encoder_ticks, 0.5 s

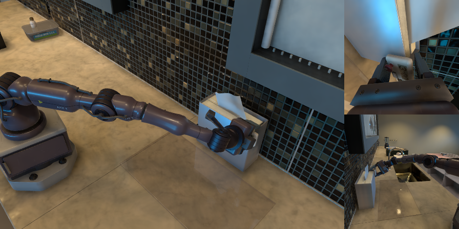R joints -40 84 7 24 60 52 -1, 416 556 170, -15 87 -48, -8 47 88, 57. Camera 798 9 772, -63 43 -64, 57 82 0
1588,3002,2130,2316,2725,2645,2042,57

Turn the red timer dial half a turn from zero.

1576,3025,2104,2258,2701,2665,2095,57
